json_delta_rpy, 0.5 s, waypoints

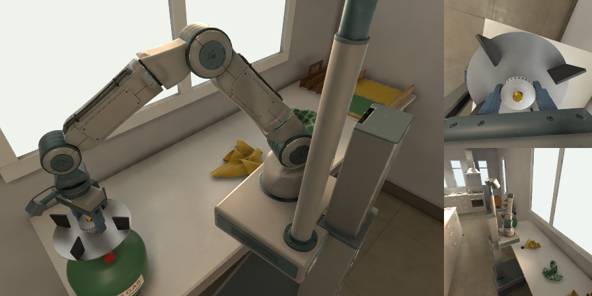R 315 500 1055, 0 0 -100, 97 24 0, 53. Base. Camera -227 645 1650, 51 -60 -62, -77 -64 -1

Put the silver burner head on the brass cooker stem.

{"arm": {"position": {"x": -0.3, "y": 0.7, "z": 1.0}, "rotation": {"roll": 0.8, "pitch": 0.2, "yaw": -62.0}, "grip": 0.36}}
